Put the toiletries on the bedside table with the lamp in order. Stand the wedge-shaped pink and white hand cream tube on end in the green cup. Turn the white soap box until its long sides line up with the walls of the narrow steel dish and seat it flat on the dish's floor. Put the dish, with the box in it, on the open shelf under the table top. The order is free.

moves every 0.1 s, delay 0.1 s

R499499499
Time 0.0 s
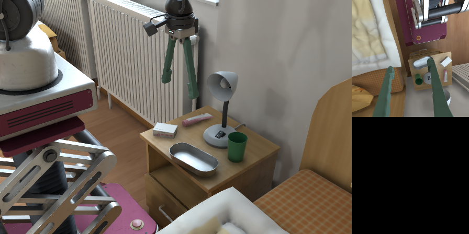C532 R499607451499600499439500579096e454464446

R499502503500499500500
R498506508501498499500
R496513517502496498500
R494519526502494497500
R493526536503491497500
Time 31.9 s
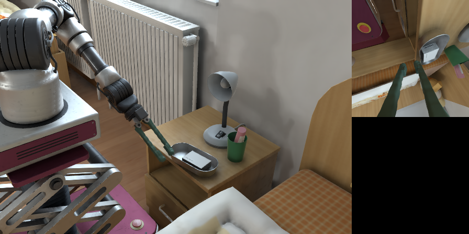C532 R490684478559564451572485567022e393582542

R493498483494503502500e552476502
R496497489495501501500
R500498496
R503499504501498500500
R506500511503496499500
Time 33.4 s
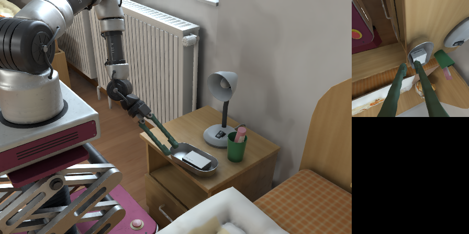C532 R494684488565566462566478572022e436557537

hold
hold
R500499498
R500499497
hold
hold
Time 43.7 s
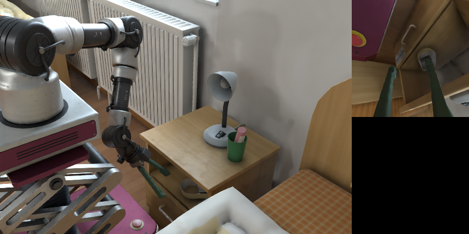C532 R488722485557582503515486598085e452595529

done
